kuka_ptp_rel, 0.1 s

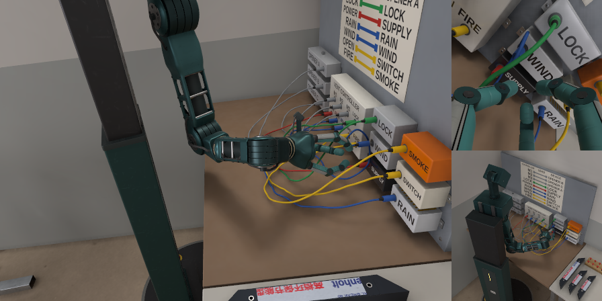R joints 72 3 108 71 -107 13, 404 -284 129, 93 -23 -28, -15 -94 29, 27, tips 0 -22 152, 19 11 153, -19 11 152. Torso joints 677. Base. Camera -55 -872 605, 21 83 -52, 94 -31 -11

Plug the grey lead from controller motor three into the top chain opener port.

PTP_REL {A1 -1.15, A2 -1.09, A3 1.16, A4 -0.29, A5 0.98, A6 0.47}
